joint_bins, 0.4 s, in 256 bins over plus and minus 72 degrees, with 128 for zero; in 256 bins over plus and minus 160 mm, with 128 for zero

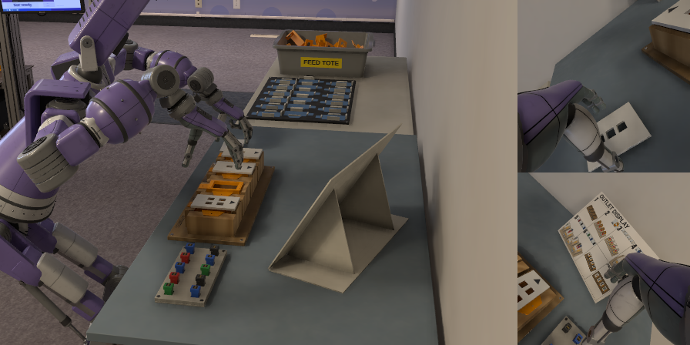R joints 117 91 -54 123 87 -84 33, 432 -360 248, 0 0 -100, 100 0 0, 96, tips 15 -12 123, 21 106 124, 4 106 125, -13 107 122. L joints 137 85 -118 113 71 -42 25, 499 360 37, 0 0 -100, -98 19 0, 84, tips 15 3 125, 23 -96 126, 6 -96 126, -10 -40 66. Torso joints 335. Base. Camera 441 -1828 843, 6 92 -39, 100 -7 0

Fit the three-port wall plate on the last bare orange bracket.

128 128 128 128 128 128 128 255 128 128 128 128 128 128 128 128 128 128 128 128 124 127 127 127 125 132 130 222 128 128 128 128 128 128 128 128 128 128 128 128 128 128 128 128
